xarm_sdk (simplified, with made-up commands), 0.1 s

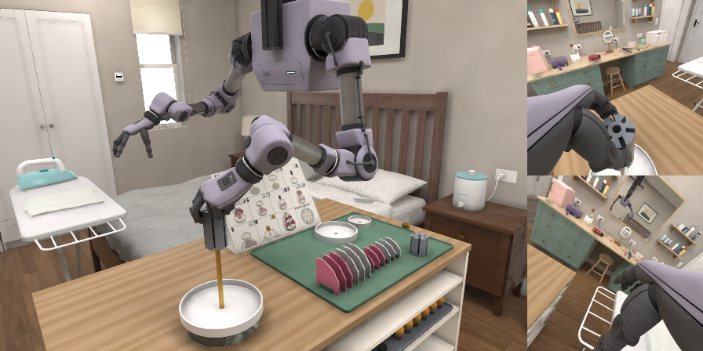R 439 -412 345, 19 2 -98, 98 -7 19, 96, tips 15 -12 123, 26 105 124, 5 106 125, -16 106 122, -40 102 103. L 458 202 297, -10 -48 -87, -98 20 0, 49, tips 16 -15 124, 23 -78 125, 5 -79 125, -12 -43 55, -28 -40 51. Base. Camera 839 913 603, -58 -77 -26, -80 60 -4
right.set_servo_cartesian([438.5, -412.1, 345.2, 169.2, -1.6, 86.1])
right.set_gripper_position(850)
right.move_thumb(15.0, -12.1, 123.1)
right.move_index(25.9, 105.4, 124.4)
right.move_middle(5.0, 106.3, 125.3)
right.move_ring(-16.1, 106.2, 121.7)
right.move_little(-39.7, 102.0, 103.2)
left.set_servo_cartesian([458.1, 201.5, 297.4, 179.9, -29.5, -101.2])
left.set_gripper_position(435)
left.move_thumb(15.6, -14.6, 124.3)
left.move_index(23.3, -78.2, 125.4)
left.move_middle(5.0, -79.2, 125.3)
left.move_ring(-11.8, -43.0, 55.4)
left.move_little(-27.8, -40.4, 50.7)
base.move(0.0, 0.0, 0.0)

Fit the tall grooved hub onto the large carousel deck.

right.set_servo_cartesian([438.5, -412.0, 345.2, 169.3, -1.6, 86.2])
left.set_servo_cartesian([458.0, 201.5, 290.1, 179.9, -29.4, -101.1])
left.set_gripper_position(305)
left.move_thumb(17.4, -32.6, 121.3)
left.move_index(22.4, -68.9, 124.2)
left.move_middle(5.0, -69.8, 123.3)
left.move_ring(-11.6, -42.5, 55.8)
left.move_little(-27.5, -40.0, 51.1)
base.move(-0.1, 0.0, 0.0)
